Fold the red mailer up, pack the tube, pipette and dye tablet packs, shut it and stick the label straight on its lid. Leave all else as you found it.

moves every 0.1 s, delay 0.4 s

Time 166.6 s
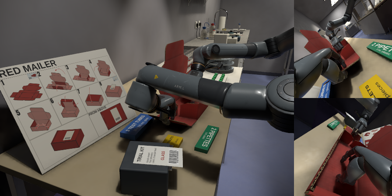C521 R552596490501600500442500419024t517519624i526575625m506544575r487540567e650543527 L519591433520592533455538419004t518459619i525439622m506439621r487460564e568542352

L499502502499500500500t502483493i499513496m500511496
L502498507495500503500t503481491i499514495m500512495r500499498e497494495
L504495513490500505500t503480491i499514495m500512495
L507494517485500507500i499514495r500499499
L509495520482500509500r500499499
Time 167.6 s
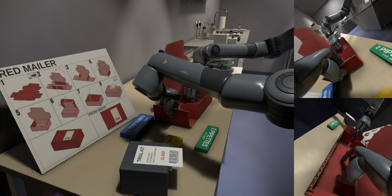C521 R552596490500600499442500419025t517518624i526574625m506544575r487540567e650543527 L523587439509599514452517414000t517456620i524442624m506442623r487458557e565537352

L502502507
Rt498497500 L499494503502501498500
Rt500502500i500500501m500500499r500500499 L498486501506501496500
Rt500508499i499494499m500500497r500500497 L499481503506500497500
Rt501514498i499488498 L501480506
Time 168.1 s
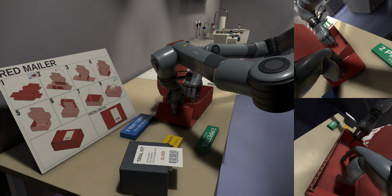C521 R552596490501600500442500419025t517518623i526575625m506544575r487540567e650543527 L526589445493599485452483414000t517455620i524442624m506442624r486457557e561533359

Ri499488498m500500497r500500497 L504480510500500499500t503482491m500514492
Rm500500497r500500497 L506480515498500500500
Rt500508499i500500501m500500497r500500497 L508482520497500501500
R500512498t499496501i501511502m500500504r500500504 L509486521495500502500
R499512497t499495501i501513502 L511490524493500503500
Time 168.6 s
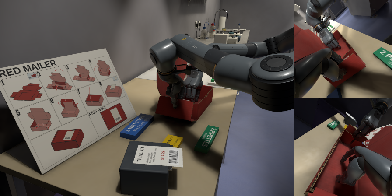C521 R552596490501600500442501419020t517519623i525568623m506544572r487540564e650543527 L526580446496600491451490413000t517455620i524442624m506442624r486457557e561531357

Rt499495501i501515502 L513493527492500504500
Rt499496501i501514502 L514498529491500505500
Ri501514502 L514501529491500505500t504483492i499516493m500515491
R502512501t499498501i501514502 L509502520494500503500
Ri501514502 L501501506499500501500t503485493i499513494m500513492
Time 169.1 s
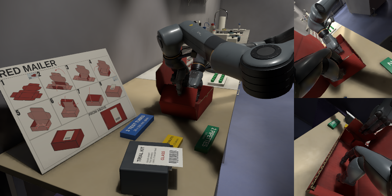C521 R552596490501600501442502419020t517519623i525567623m506544574r487540566e650543527 L532572457491598482452480415000t517455620i525442624m506442624r486457557e558527368

L492497489508500496500t502490496i499509496m500508495e499501480
Ri501513502 L484496475514500492500t502495498i500506498m500505497
L479500467515500492500t501498500i500502500m500502499
R501513500i501512501 L480504468513500493500t500501500i500499500m500499500
L484499477510500494500t500501500i500499500
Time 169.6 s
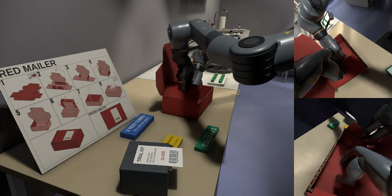C521 R552596490501600500442501419023t517518624i526572624m506544575r487540567e650543527 L536572464486595473453469417000t517456621i524443624m506443623r486457557e557526373

R501513500 L489491486508500495500t500499500i500500499
Rt498497500 L490484488509499494500t500500499i500500499
Rt498496500i501512501 L490483486512499492500t500502500i500498500m500498500
L486490482514500492500t500512501i501490501m500490500r500501503
L484498479515500492500t500509502i500495501m500495501r500502506
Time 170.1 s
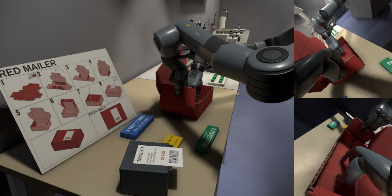C521 R552596490501600500442500419023t517519624i526574625m506544575r487540567e650543527 L529570450498600496451496413001t517459621i525441624m506441624r486457557e560529357

L483506478515500491500t500513502i501492501m500492501r500503507
Ri501510501 L483510479514500491500t500506501i500497500m500498500r500501506
L483511479514500491500t500510501i501492500m500492500r500500504
L484511480514500492500t500513500i501489500m500489500
Ri501509501 L490508488508500495500t500514500i501489500m500488500
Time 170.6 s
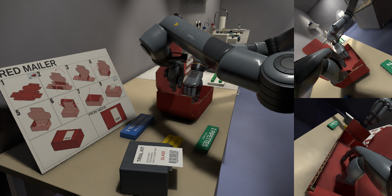C521 R552596490500600499442500419025t517519624i526575625m506544575r487540567e650543527 L523564442512597520453523415017t517468622i525434625m506434624r487459561e563533349

R501513501 Lr500500501
Ri501509501 L498502502500500500500
hold
hold
Rt498497501i501508501 L497517500506500496500
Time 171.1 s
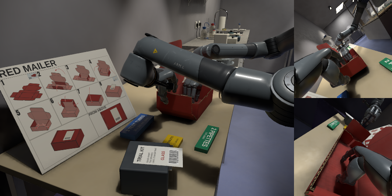C521 R552596490500600499442500419025t517518624i526575625m506544575r487540567e650543527 L518568433523589540457547423047t517485623i526421625m506421624r487459566e566537349

Ri501508500 L497531501513500492500e503513513
Ri501507500 L500532506514500491500
L502524512512500493500
Ri500505500 L507515518509500495500
Rt498497500 L510507523507500496500i500499500
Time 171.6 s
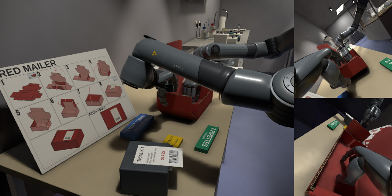C521 R552596490500600499442499419025t517519624i526576626m506544575r487540567e650543527 L518572433526585546459553426052t517487623i527419625m506419624r487459567e567540351

L511503524506500496500
Ri500504501 L510503522505500497500
L510502522503500498500
Ri500503501 L510502522
L510502522499500500500
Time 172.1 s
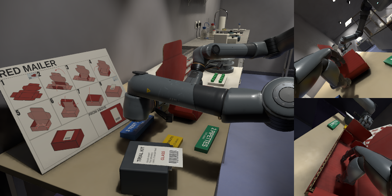C521 R552596490501600500442501419025t517518624i526577625m506544575r487540567e650543527 L523580442535571561465570438052t517488623i527419625m506419624r487459567e569546359

Rt498498500 L509502521497500502500
Ri500503501 L508503519494500503500e499499498
L507503516493500503500t500499500
Ri500502501 L505503514491500504500t500495500i500502500m500502500r500500499
Rt498499500 L504504513490500505500t500490500i500505500m500504500r500500497
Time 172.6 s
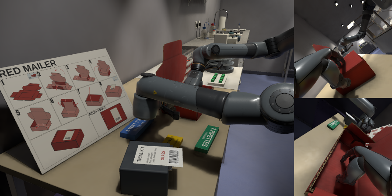C521 R552596490501600500442500419026t517518624i526576625m506544575r487540567e650543527 L529580453537568563467573440052t517488623i527419625m506419624r487459567e571549362

Ri500502500 L504505511489500506500t501482498i499509499m500508499
L504506509487500507500t501482497i499510499m500509499r500500497
L502506508486500508500t500505500i500500501m500501500r500501503
Rt499500499 L502506508486500508500t500505501i500499501m500501501
L502507508486500508500t500506501r500500503
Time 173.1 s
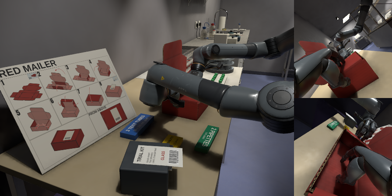C521 R552596490500600499442499419026t517517624i526575625m506544575r487540567e650543527 L533581460531580552461560430043t517481623i526422625m506421624r487459565e569547361

Rt499501500i500502501 L501507506486500507500t500499501i500502500m500500501
Rt499501500 L500507503487500507500t500491499i500504499m500501500r500500498
Rt499501501i500500501 L499507502488500506500m500502499r500500497
L499507501491500504500t501491498i500503499m500503499
R502513502t499502500 L498506501495500502500t501494499i500503500
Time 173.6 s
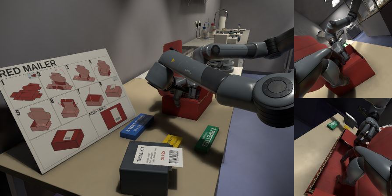C521 R552596490500600499442499419026t517517623i526576625m506544575r487540567e650543527 L534584462517594529454534418041t517483624i526425625m506425624r487460567e565542361

Rt499502500 L498505500498500501500t501494500i500503500m500503500
Rt499502500i500499500 L498504499499500501500t501494500i500504500r500499499
L497504499t501493499i500505499m500503499
Rt499503500 L497504499500500499500t501491498i499506499m500505499r500500499
L497506498502500498500t501491498i499507499m500505499r500500499
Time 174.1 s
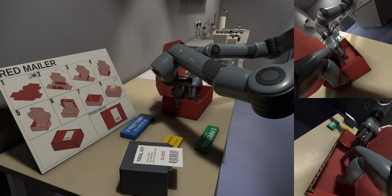C521 R552596490500600499442499419026t517517624i526575625m506544575r487540567e650543527 L534586462509599514452516414033t517477623i526428624m506427624r487460564e564539363

Ri500499500 L497507498503500498500t501491498
Ri500498500 L497507498504500497500t501491498i500506499m500504499r500500499
L497507499505500497500t501491498i499507499m500505499r500500499
L497506500507500496500t501491498i499508498m500506498e503504498
Rt500503500 L497507500508500495500t501490498r500500499
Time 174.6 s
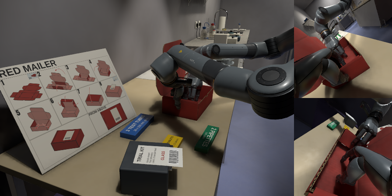C521 R552596490500600499442500419026t517518624i526575625m506544575r487540567e650543527 L533588460509598515452517414023t517472622i525432624m506431623r487459563e564540362

Rt500504500i500497499 L497508499508500495500t501489497i499508498m500505499
L497508500506500496500t501488497m500506499r500500499
L498508502497500500500t501488497i499509498m500506498r500500499
Ri500496500 L499508503487500505500t501487496m500507497
L500508504483500508500t501487496i499510497m500507497r500500499
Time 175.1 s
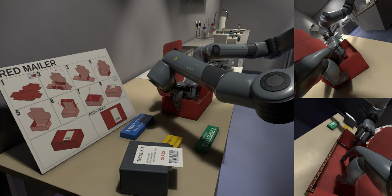C521 R552596490500600499442500419026t516518624i526576625m506544575r487540567e650543527 L533588460515595526453530417017t517468622i525435624m506434623r487458561e566542361

L501509505482500509500t501485496i499511497m500508498
L501509505481500509500t501484495i499511497m500508498
L501509505481500509500t502482494r500500499
L501510505481500509500t502480493i499510497m500507498
Rt501505499i500496500 L501511505481500510500t502479492
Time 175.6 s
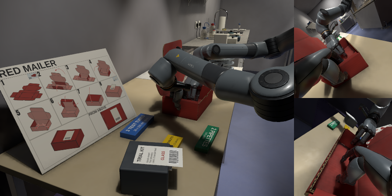C521 R552596490500600500442500419025t516518624i526575625m506544575r487540567e650543527 L533589460507599513451514414013t517466621i525436624m506436622r487458559e563538363

L501511504481500510500t502477492
L500511504484500508500t503476490
Rt501505500 L499510502498501500500t503474490r500499499
L498508499513501492500t503473489m500504499
L497506498520500487500t504473489i499508497m500505498e506512476
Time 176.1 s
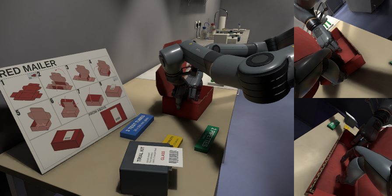C521 R552596490500600500442500419025t516518624i526574625m506544575r487540567e650543527 L533589460488597479453476415008t517467622i525442622m506441621r487458558e559532372

L497506499520500487500
Rt502505500 L498506501513500492500t505473488i499513495m500509496r500500499
hold
hold
Ri500496500
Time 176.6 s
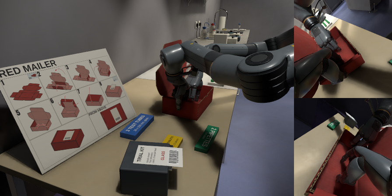C521 R552596490500600500442500419025t516518624i526574625m506544575r487540567e650543527 L533590459496599491451490413005t516464622i525442622m506442621r486457557e561534366

L499507503502500498500
Rt502505499 L498506502508500494500m500509496
L498505500515499490500
L497505500518499489500
L497505500517499489500
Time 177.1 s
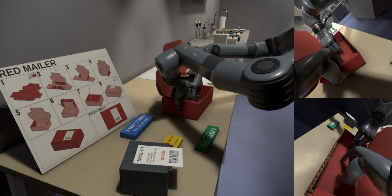C521 R552596490500600500442500419024t516518624i526574625m506544575r487540567e650543527 L533590459499600498450498413005t516464622i524443623m506443622r486457557e562536365

L498506501511499492500
L498506503503499496500
Rt501503500i500497500 L499506504494499501500
L500506505486499505500
L501506506483500507500
